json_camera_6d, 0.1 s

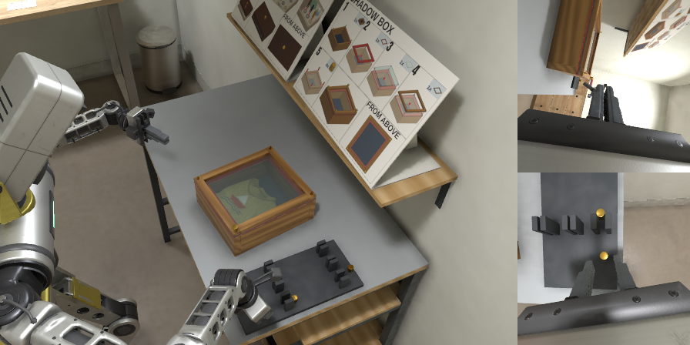R 9 329 1188, 33 46 82, 59 58 -56, 33. L -283 -100 1460, 83 42 -36, 3 -68 -73, 4. Base. Camera 1945, 0 -70 -72
{"right": {"position": [0.009, 0.329, 1.188], "rotation": [0.739, -0.669, 0.080, 0.587, 0.582, -0.562], "gripper": 0.033}, "left": {"position": [-0.283, -0.100, 1.460], "rotation": [0.552, -0.597, 0.583, 0.033, -0.683, -0.730], "gripper": 0.004}, "base": [0.000, 0.000, 0.000]}

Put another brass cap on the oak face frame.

{"right": {"position": [0.014, 0.334, 1.200], "rotation": [0.740, -0.668, 0.080, 0.587, 0.583, -0.562], "gripper": 0.029}, "left": {"position": [-0.283, -0.100, 1.460], "rotation": [0.552, -0.597, 0.583, 0.033, -0.683, -0.730], "gripper": 0.007}, "base": [0.000, 0.000, 0.000]}
